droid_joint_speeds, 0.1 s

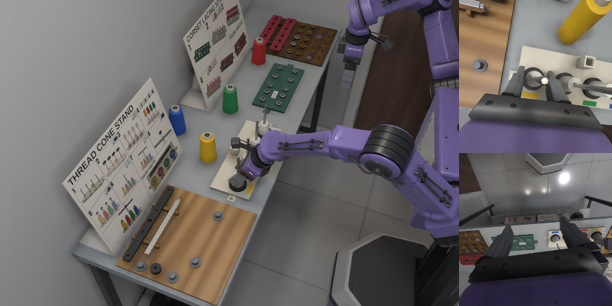R joints 152 50 63 112 -4 -122 98, 379 -191 259, 0 0 -100, 0 100 0, 94. L joints 140 5 22 95 117 27 44, 636 126 60, 54 -5 -84, -10 -100 0, 44. Torso joints 584. Base. Camera 405 960 1131, 19 -64 -75, -96 -29 0

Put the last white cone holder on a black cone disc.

[0.00, 0.00, 0.00, 0.00, 0.00, 0.00, 0.00, 0.00, 0.00, 0.00, 0.00, 0.00, 0.00, 0.00, 0.00, 0.51, 0.000, 0.000, 0.000, 0.00]
